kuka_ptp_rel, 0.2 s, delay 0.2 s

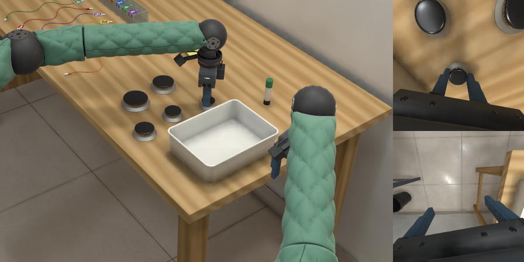R joints 113 68 -100 100 -80 100 -148, 736 -503 184, 0 0 -100, 0 100 0, 110. L joints 91 9 -88 51 89 -92 -13, 1013 -25 29, 0 0 -100, 83 56 0, 37. Torso joints 470. Camera -206 -969 1150, 61 49 -63, 65 -76 4

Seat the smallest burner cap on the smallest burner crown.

L: PTP_REL {A1 -0.01, A2 0.04, A3 0.00, A4 0.06, A5 0.00, A6 -0.04, A7 0.03}
L: GRIP(48.2)
